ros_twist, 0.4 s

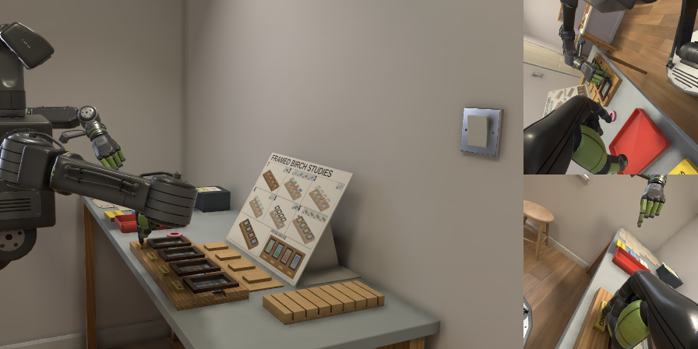R 326 14 43, -2 23 -97, 0 97 23, 0, tips 21 43 80, 18 45 123, 6 44 74, -10 40 66, -22 38 60. L 314 336 164, 42 -4 -91, 9 100 0, 38, tips 15 -11 125, 15 -82 125, 6 -44 74, -10 -41 66, -21 -39 60. Base. Camera 0 -1382 461, 43 89 -16, 90 -44 3

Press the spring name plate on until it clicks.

right_twist: {linear: {x: 0.004, y: -0.037, z: 0.060}, angular: {x: 0.00, y: 0.00, z: 0.00}}
right_gripper: {position: 0.000}
right_thumb: {thumb_x: 0.000, thumb_y: 0.000, thumb_z: 0.000}
right_index: {index_x: 0.000, index_y: 0.003, index_z: 0.002}
right_middle: {middle_x: 0.000, middle_y: 0.000, middle_z: 0.000}
right_ring: {ring_x: 0.000, ring_y: 0.000, ring_z: 0.000}
right_little: {little_x: 0.000, little_y: 0.000, little_z: 0.000}
left_twist: {linear: {x: 0.004, y: 0.000, z: -0.002}, angular: {x: 0.00, y: 0.00, z: 0.00}}
left_gripper: {position: 0.038}
left_thumb: {thumb_x: 0.000, thumb_y: 0.000, thumb_z: 0.000}
left_index: {index_x: 0.000, index_y: 0.000, index_z: 0.000}
left_middle: {middle_x: 0.000, middle_y: 0.000, middle_z: 0.000}
left_ring: {ring_x: 0.000, ring_y: 0.000, ring_z: 0.000}
left_little: {little_x: 0.000, little_y: 0.000, little_z: 0.000}
cmd_vel: {linear: {x: 0.000, y: 0.000}, angular: {z: 0.000}}
